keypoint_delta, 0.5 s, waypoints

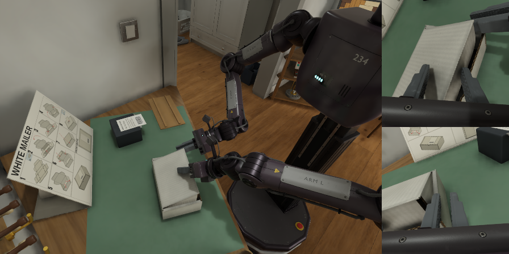R -3 674 551, -91 32 -25, -18 24 95, 14. L 24 650 443, -65 66 37, 74 43 53, 47. Base. Camera 1529, 4 70 71, 100 -6 0

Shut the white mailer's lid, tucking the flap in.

R496479508500511505503516517 L521513512510505506497502498 B500500500
